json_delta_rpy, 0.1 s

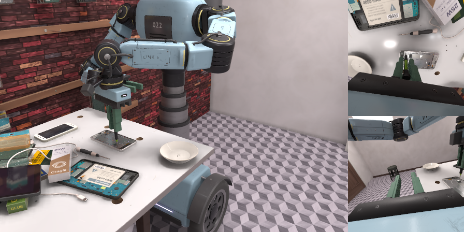R 325 70 118, -5 100 1, 100 5 -1, 28. L 536 178 77, 0 0 -100, -16 -99 0, 14. Camera 1041 752 427, -75 -54 -39, -58 81 0

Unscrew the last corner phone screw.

{"left": {"position": {"x": 0.0, "y": 0.0, "z": -1.1}, "grip": 0.00}}
